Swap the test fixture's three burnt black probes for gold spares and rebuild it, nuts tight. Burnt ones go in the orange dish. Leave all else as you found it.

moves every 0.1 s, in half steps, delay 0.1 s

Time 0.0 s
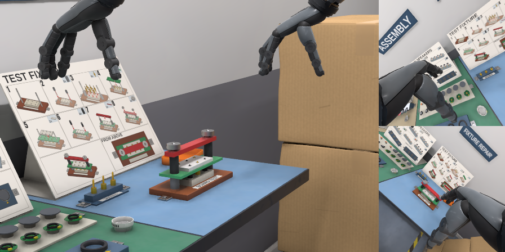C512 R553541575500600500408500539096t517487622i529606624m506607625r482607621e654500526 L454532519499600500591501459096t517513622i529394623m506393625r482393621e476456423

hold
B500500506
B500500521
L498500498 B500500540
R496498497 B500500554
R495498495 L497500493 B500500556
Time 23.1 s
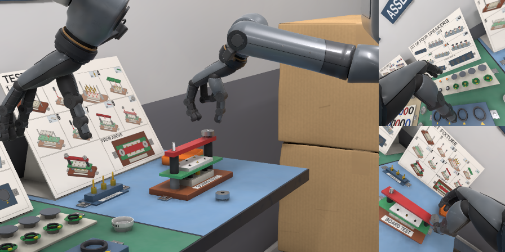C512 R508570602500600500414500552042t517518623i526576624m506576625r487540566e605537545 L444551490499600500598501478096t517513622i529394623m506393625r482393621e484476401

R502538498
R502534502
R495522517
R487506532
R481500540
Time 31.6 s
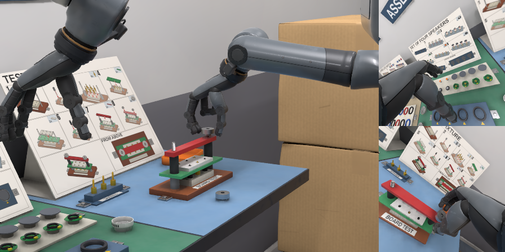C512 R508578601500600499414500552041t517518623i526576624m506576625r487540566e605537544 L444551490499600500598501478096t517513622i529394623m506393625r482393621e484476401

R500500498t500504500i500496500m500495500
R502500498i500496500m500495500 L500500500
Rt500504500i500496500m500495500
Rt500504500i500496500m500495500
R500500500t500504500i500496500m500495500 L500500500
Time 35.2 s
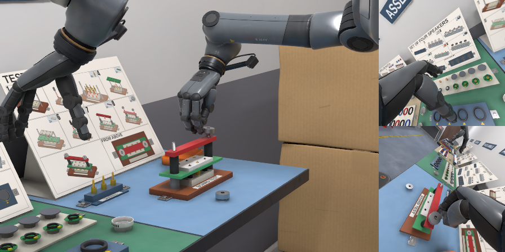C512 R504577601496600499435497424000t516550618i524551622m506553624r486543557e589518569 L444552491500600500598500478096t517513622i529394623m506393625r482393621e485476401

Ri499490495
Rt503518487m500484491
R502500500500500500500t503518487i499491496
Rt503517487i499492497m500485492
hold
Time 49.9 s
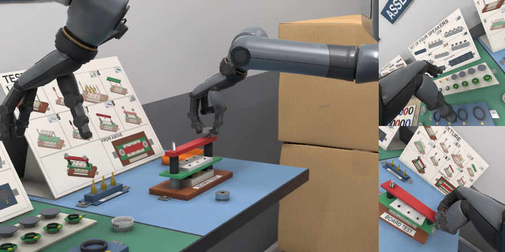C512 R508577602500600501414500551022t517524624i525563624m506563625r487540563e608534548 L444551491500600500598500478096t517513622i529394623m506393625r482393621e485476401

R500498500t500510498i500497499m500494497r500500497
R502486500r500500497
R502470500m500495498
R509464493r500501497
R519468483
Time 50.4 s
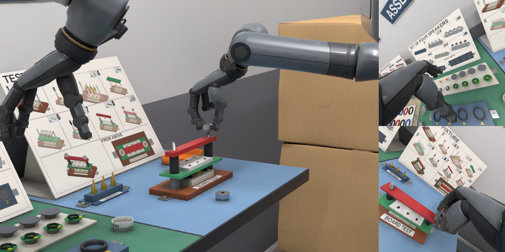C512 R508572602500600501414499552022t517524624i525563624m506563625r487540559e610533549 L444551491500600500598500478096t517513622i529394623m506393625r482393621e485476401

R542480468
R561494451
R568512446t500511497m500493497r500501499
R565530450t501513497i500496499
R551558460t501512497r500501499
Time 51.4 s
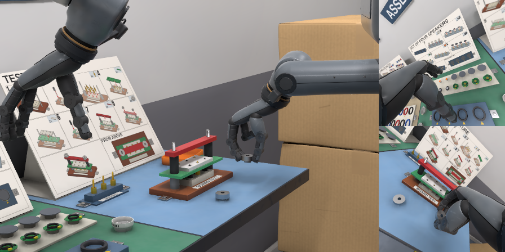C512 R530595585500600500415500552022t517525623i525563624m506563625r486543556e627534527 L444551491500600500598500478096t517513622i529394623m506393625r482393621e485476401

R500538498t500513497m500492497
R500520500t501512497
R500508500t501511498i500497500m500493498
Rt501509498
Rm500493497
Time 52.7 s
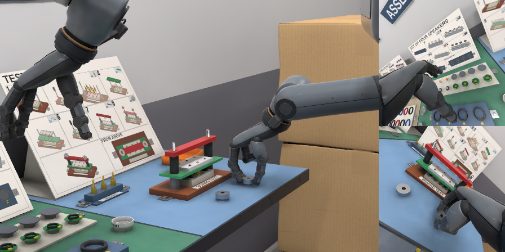C512 R530602585500600500415500552022t517524623i525563625m506563625r486543556e625536526 L444551491500600500598500478096t517513622i529394623m506393625r482393621e485476401

Rt500499500i500501500m500501500
Rt500498500i500502500m500501500
Rt500498500i500503500m500502500
Rt500498500i500503500m500503500
Rt500496500i501507500m500507500r500499503
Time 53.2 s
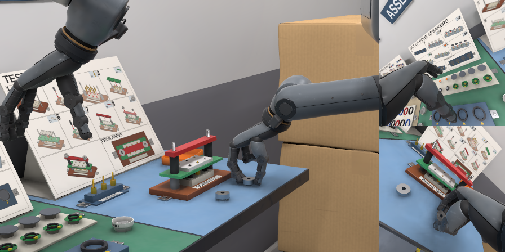C512 R530602585500600500415500552027t517522624i525566625m506565625r486543556e625536526 L444551491500600500598500478096t517513622i529394623m506393625r482393621e485476401

Rt500498500r500499505
Rt500501500r500500506
Rr500499506
R500494498r500499505
R500480498r500499504
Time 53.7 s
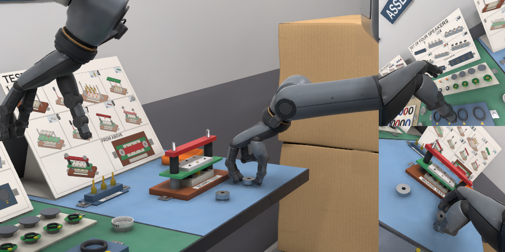C512 R530602584500600500414500552034t517521624i526572625m506571625r487541563e625535526 L444551491500600500598500478096t517513622i529394623m506393625r482393621e485476401

R500460500
R498440502
R494424501
R484414499
R471414501t500499500i500501500m500502500
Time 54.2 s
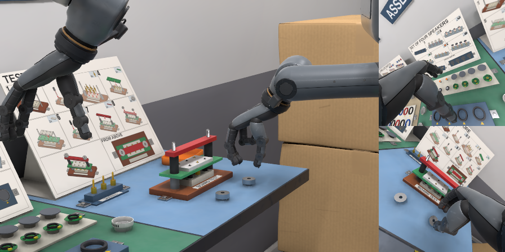C512 R529587584500600501415499552034t517521624i526572625m506571625r487541566e628533530 L444551491500600500598500478096t517513622i529394623m506393625r482393621e485476401

R455422503
R439440502
R422464504498500498500e437514551
R414484504
R416496505
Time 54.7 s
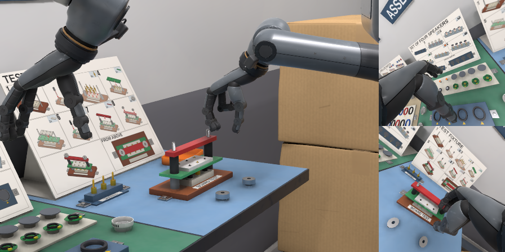C512 R513571585501600500414501552036t517521624i526573625m506573625r487541566e614535542 L444551491500600500598500478096t517513622i529394623m506393625r482393621e485476401

R431500503
R451502500
R474502500
R490502500
hold
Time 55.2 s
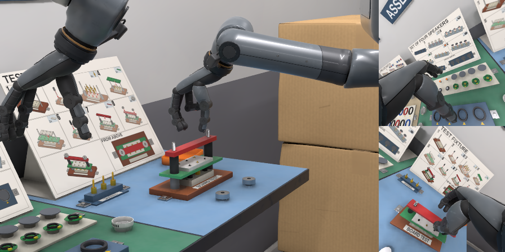C512 R499571586501600500414501552036t517521624i526573625m506573625r487541566e603537545 L444551491500600500598500478096t517513622i529394623m506393625r482393621e485476401

hold
R502520500500500502500
R502540500t500503500i500497500m500496500
R502548500t500506500i500495500m500494500
R502542500
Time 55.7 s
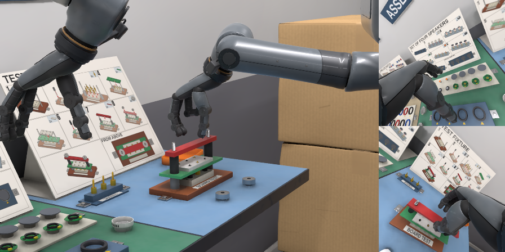C512 R499577586500600500414500552033t517522624i526572625m506572625r487541566e604538543 L444551491500600500598500478096t517513622i529394623m506393625r482393621e485476401

R502526500t500505500i500495500m500494500
Rt500504500i500495500m500494500
Rt500504500i500495500m500494500
Rt500501500i500497500m500499499
R500500500t500505499i500497499m500496498
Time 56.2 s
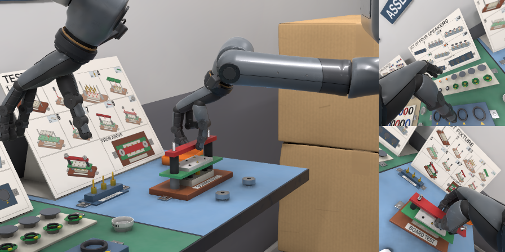C512 R499582586500600500414500552021t517527624i525565625m506565625r487541566e604539542 L444551491500600500598500478096t517513622i529394623m506393625r482393621e485476401

Rt501511497i500495498m500493497r500500497
Rt502516495i499493497m500491496
hold
Ri499492498m500491496r500500497
Rm500491497
R500496500r500500497
R500488500r500500497
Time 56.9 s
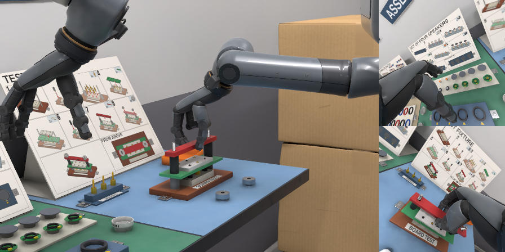C512 R499582586500600500414500552019t517529623i525564624m506564625r487541561e604539542 L444551491500600500598500478096t517513622i529394623m506393625r482393621e485476401

R500478500
R500464498r500501497
R504454499
R511458494
R525470484r500501499
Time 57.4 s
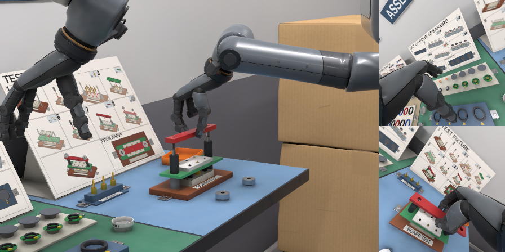C512 R500573585500600500414500552019t517529623i525564624m506564625r487542557e605538544 L444551491500600500598500478096t517513622i529394623m506393625r482393621e485476401

R545484471
R563496462
R570512457
R568528456
R556554465498500500500
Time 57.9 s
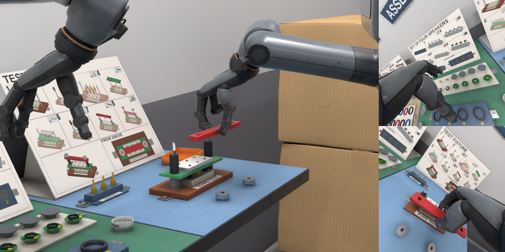C512 R516574575500600500415500552019t517529623i525564624m506564625r486543557e621535534 L444551491500600500598500478096t517513622i529394623m506393625r482393621e485476401

R539578474
R523590485
R511588492
R505570497
R502550498
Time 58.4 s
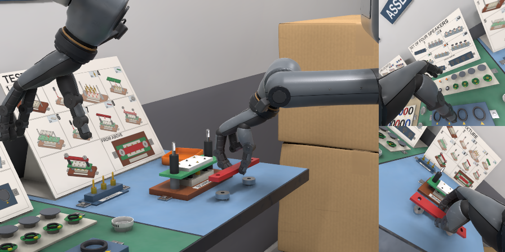C512 R522596571500600499415501552019t517529623i525564624m506564625r486543557e624536525 L444551491500600500598500478096t517513622i529394623m506393625r482393621e485476401

R502530500
R500516500
R500506500
R500502500
hold
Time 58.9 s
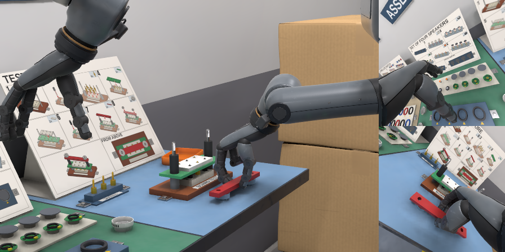C512 R522600572500600499415500552019t517529623i525564624m506564625r486543557e623537524 L444551491500600500598500478096t517513622i529394623m506393625r482393621e485476401

hold
Rt500508498i500496499m500496499
Rt500501500i500500501m500499500
Rt500499500i500501500m500501500
Rt500499500i500502500m500502500
Rt500498500i500502500m500502500
Rt500498500i500503500m500503500
Rt500498500
Rt500499500m500503500r500499503
Rr500498506
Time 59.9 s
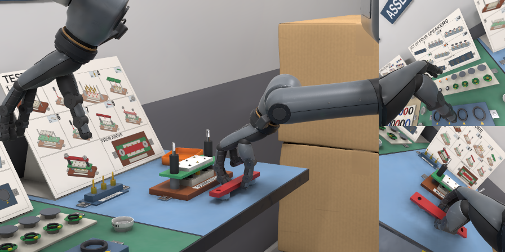C512 R523600572500600499415500552027t517525623i525569625m506568625r487542557e623537524 L444551491500600500598500478096t517513622i529394623m506393625r482393621e485476401

Rr500498507
R500494500r500499506
R500482498r500500504
R500462498r500500503
R496436499
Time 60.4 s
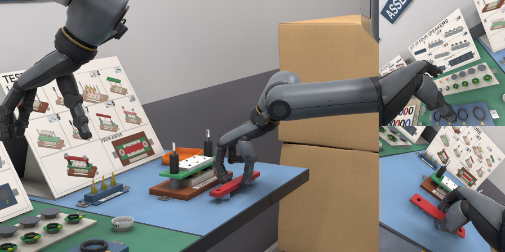C512 R522596571500600499415500552028t517525623i525569625m506570625r487540566e624536524 L444551491500600500598500478096t517513622i529394623m506393625r482393621e485476401

R490416500
R480406501
R462410498t500498500i500502500m500501499e477502543
R441422499500500498500
R423446498
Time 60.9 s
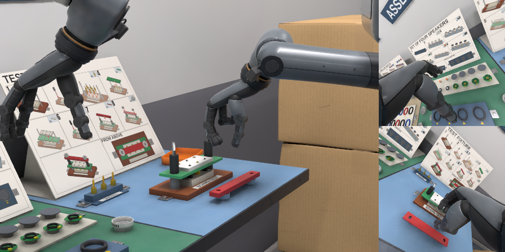C512 R514573571500600499415500552030t517524623i526570625m506570624r487540567e620537533 L444551491500600500598500478096t517513622i529394623m506393625r482393621e485476401

R405474497
R403500498
R411522498502500500500
R436532498
R468534497
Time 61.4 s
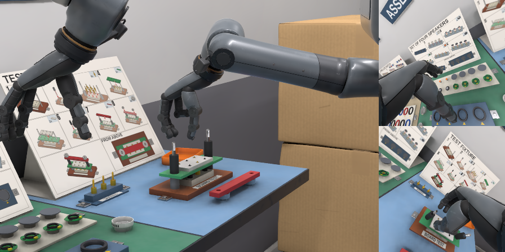C512 R491574571501600500415501552031t517523623i526571625m506570624r487540567e598542540 L443552491500600500598500478096t517513622i529394623m506393625r482393621e485476401

R490526498
hold
hold
hold
hold
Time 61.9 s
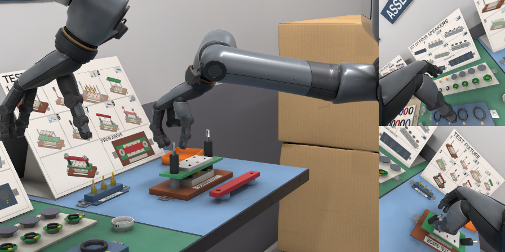C512 R490577570501600500415500552031t517523623i526571625m506570624r487540567e597542539 L444551491500600500598500478096t517513622i529394623m506393625r482393621e485476401

R502512502
R502524502
R502540500500500502500
R500548500t500503500i500497500m500498500
R502542500t500505500i499494500m500496500
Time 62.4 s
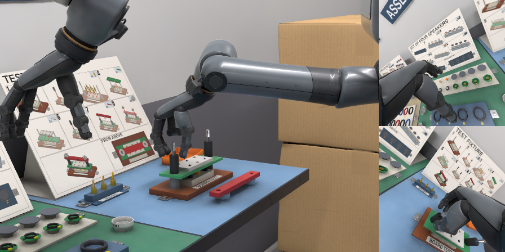C512 R490585571500600500415500552031t517523623i526570625m506570624r487540567e597543537 L444551491500600500598500478096t517513622i529394623m506393625r482393621e485476401

R500528500t500505500
R500514500t500505500i499494500m500496500
Rt500504500i499494500m500496500
Ri499494500m500496500
Rt500504500i499494499m500496500
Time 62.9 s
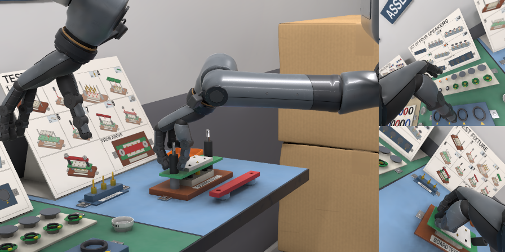C512 R490589571500600500415500552016t517530624i525561625m506564624r487540567e598543536 L444551491500600500598500478096t517513622i529394623m506393625r482393621e485476401

Rt500499500i500498499m500496500
Rm500496500
Rm500496500
Rm500495500
Rt500505499i500499500m500500499
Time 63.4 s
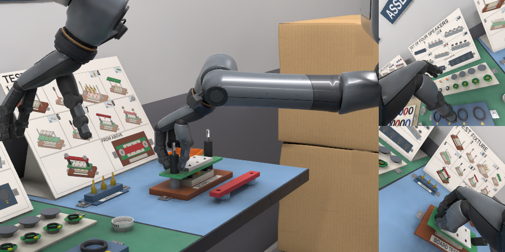C512 R490589571499600500415500552015t517528624i525560624m506559625r487540567e598543536 L444551491500600500598500478096t517513622i529394623m506393625r482393621e485476401

Rt501510498i500496499m500498499r500500498
R502498500t501515496i500494498m500496497r500500497
R500486500t501511497i500495498
R500472500t500508498m500495498r500500497
R500454500r500500497
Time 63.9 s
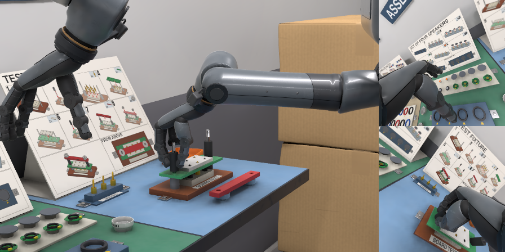C512 R490586571499600500415500552011t517531623i525559624m506560624r487540563e598543537 L444551491500600500598500478096t517513622i529394623m506393625r482393621e485476401

R500440500
R500432500t501508498i500496499r500500497
R500434498
R495450493
R486468486r500501497
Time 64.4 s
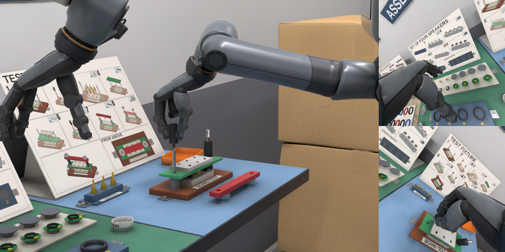C512 R489570570499600500415499552012t516531623i525559624m506560624r487540560e596542540 L444551491500600500598500478096t517513622i529394623m506393625r482393621e485476401

R473484469
R463498455
R461520451
R466542458r500501499
R477568470
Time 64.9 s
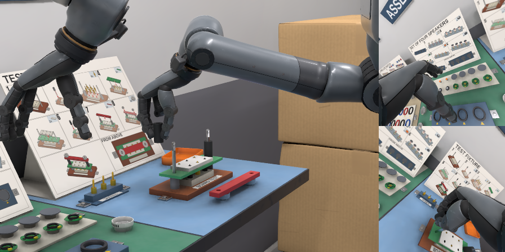C512 R481573560500600500415500552012t516531623i525559624m506560624r487542557e589544537 L444551491500600500598500478096t517513622i529394623m506393625r482393621e485476401

R483588479e499506484
R492596489t501510498i500495499m500495498r500501500
R497592495t502511497m500494497
R498576498t502512496i500494498
R500554498
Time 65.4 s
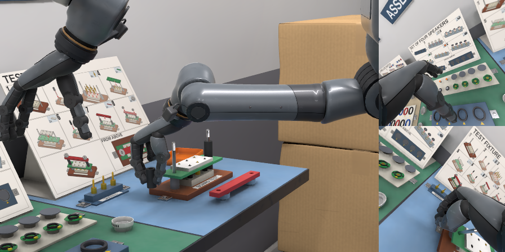C512 R478596557500600500415500552011t517532623i525559625m506559624r486543556e588546533 L444551491500600500598500478096t517513622i529394623m506393625r482393621e485476401

R500532498t501512497
R502518500t501508499i500496499m500496499
R502508500
R500502500t501508498
Rm500495498
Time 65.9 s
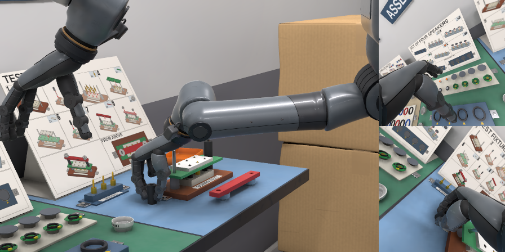C512 R478601556499600500415500552012t517531624i525559625m506560625r486543556e588546532 L444551491500600500598500478096t517513622i529394623m506393625r482393621e485476401

hold
Rt501506498i500497499m500496498
Rt500502500i500499500m500499500
Rt500499500i500501500m500501500
Rt500499500i500502500m500502500
Rt500499500i500502500m500502500
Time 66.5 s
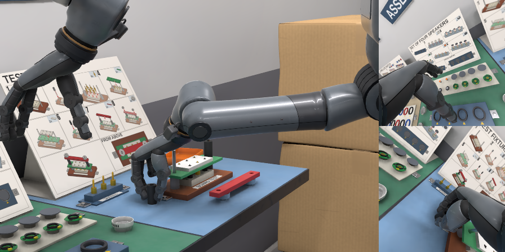C512 R478601556499600500415500552014t516530624i525560625m506560625r486543556e588546532 L444551491500600500598500478096t517513622i529394623m506393625r482393621e485476401

Rt500498500i500503500m500503500
Rt500496500i501506500m500505500r500499502
Rr500499505
Rt500499500r500499505
Rr500499505
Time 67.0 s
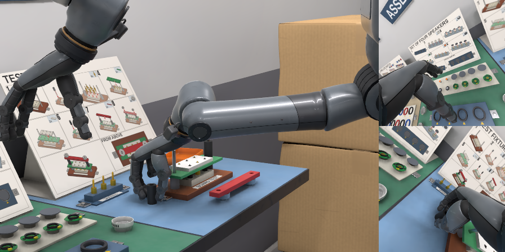C512 R478601556500600500415500552023t516526624i525566625m506566625r487542559e588546532 L444551491500600500598500478096t517513622i529394623m506393625r482393621e485476401

R500498500r500499505
R500490500r500499504
R500480500r500499503
R502464500r500499502
R502448500
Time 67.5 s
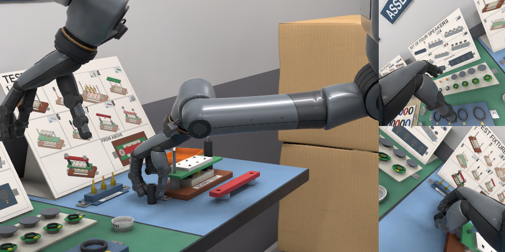C512 R478598556499600500415500552023t516527624i525567625m506566625r487540566e588546532 L444551491500600500598500478096t517513622i529394623m506393625r482393621e485476401

R505428507
R511414518
R524418536
R538432555t500498500i500502500m500503500
R548452569t500496500i500504500m500504500e534478538
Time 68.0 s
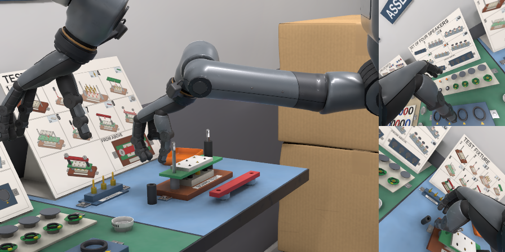C512 R482578562499600500415499552023t516527624i525567625m506566625r487540567e592543538 L444551490500600500598500478096t517513622i529394623m506393625r482393621e485476401

R552468577
R556484582
R556494582500500498500
R556500582
R554504582
